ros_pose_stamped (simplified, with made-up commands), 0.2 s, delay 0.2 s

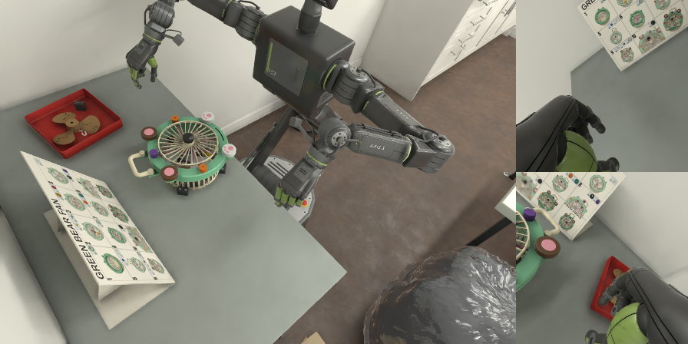R 440 -313 195, -2 0 -100, 100 0 -2, 23, tips 15 21 124, 15 73 125, 6 43 74, -10 40 66, -21 39 60. L 440 315 199, 0 -1 -100, -100 1 0, 23, tips 15 -21 125, 15 -73 126, 6 -43 74, -10 -40 66, -22 -39 59. Base. Camera 921 536 962, -50 -35 -79, -68 72 12
right_pose: {position: {x: 0.4397, y: -0.3133, z: 0.1954}, orientation: {x: -0.707, y: -0.708, z: 0.007, w: 0.004}}
right_gripper: {position: 0.0225}
right_thumb: {thumb_x: 0.0147, thumb_y: 0.0205, thumb_z: 0.1242}
right_index: {index_x: 0.0150, index_y: 0.0731, index_z: 0.1250}
right_middle: {middle_x: 0.0064, middle_y: 0.0430, middle_z: 0.0742}
right_ring: {ring_x: -0.0099, ring_y: 0.0405, ring_z: 0.0656}
right_little: {little_x: -0.0215, little_y: 0.0389, little_z: 0.0597}
left_pose: {position: {x: 0.4402, y: 0.3152, z: 0.1986}, orientation: {x: 0.705, y: -0.709, z: 0.004, w: 0.001}}
left_gripper: {position: 0.0226}
left_thumb: {thumb_x: 0.0155, thumb_y: -0.0207, thumb_z: 0.1246}
left_index: {index_x: 0.0154, index_y: -0.0733, index_z: 0.1255}
left_middle: {middle_x: 0.0064, middle_y: -0.0435, middle_z: 0.0742}
left_ring: {ring_x: -0.0102, ring_y: -0.0404, ring_z: 0.0658}
left_little: {little_x: -0.0216, little_y: -0.0393, little_z: 0.0593}
base: {forward: 0.0000, left: 0.0000, turn_left: 0.000}

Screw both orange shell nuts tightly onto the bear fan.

finished: true
